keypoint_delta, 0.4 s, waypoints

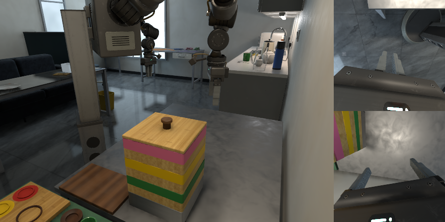R 175 257 771, 0 100 -1, 7 1 100, 110. L -128 326 1483, -1 100 0, -65 -1 -76, 16. Base. Camera 548, 0 38 93, 100 1 0

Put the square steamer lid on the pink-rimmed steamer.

R509510524505502501494499502 L500500500500500500500500500 B500500500
